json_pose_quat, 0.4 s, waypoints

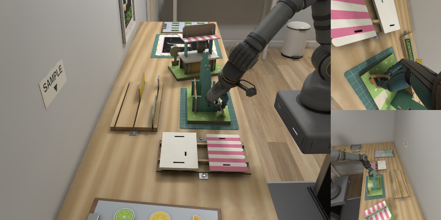R 427 81 872, -34 -40 -85, 93 -3 -36, 0, tips 13 32 105, 18 44 106, 4 44 105. Base. Camera 609 879 1385, 0 -84 -55, -100 1 -1
{"arm": {"position": [0.427, 0.081, 0.872], "rotation": [0.015, 0.661, 0.697, -0.276], "gripper": 0.000, "thumb": [0.013, 0.032, 0.105], "index": [0.018, 0.044, 0.106], "middle": [0.004, 0.044, 0.105]}, "base": [0.000, 0.000, 0.000]}

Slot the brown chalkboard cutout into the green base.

{"arm": {"position": [0.418, 0.082, 0.873], "rotation": [0.114, 0.693, 0.687, -0.186], "thumb": [0.014, 0.044, 0.100], "index": [0.017, 0.035, 0.102], "middle": [0.004, 0.041, 0.104]}}
